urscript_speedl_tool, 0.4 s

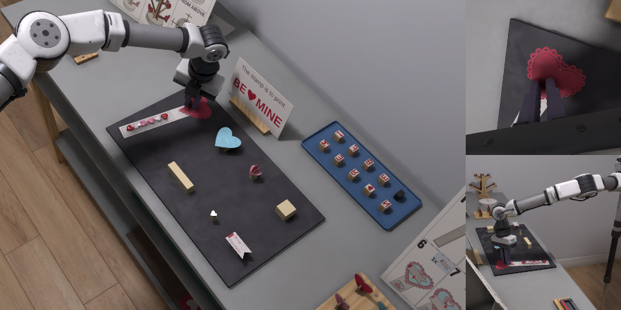R -14 1012 851, -17 98 6, 91 17 -37, 10. Base. Camera 1040, 7 82 57, 100 -9 0

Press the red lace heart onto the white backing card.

speedl(in_tool([0.004, -0.003, -0.002, -0.31, -0.04, -0.18]), a=5)
rq_move(207)
set_base([0.000, 0.000, 0.000])
